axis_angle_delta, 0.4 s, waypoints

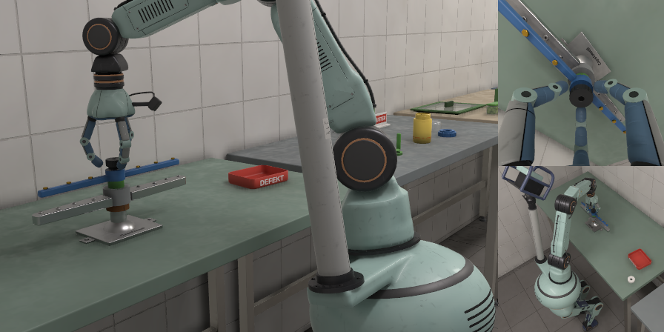R 406 248 156, 1 0 -100, -34 94 0, 44, tips 0 -30 146, 26 15 146, -26 15 146. Base. Camera -616 960 415, 65 -72 -22, -74 -67 -2

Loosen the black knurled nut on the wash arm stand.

position: 0.0 0.0 0.0; rotation: 0.01 0.01 -1.00 52.0; gripper: 4.5; thumb: 0.0 -0.1 -0.1; index: 0.0 0.0 0.0; middle: -0.1 0.0 0.0
base: 0.0 0.0 0.0
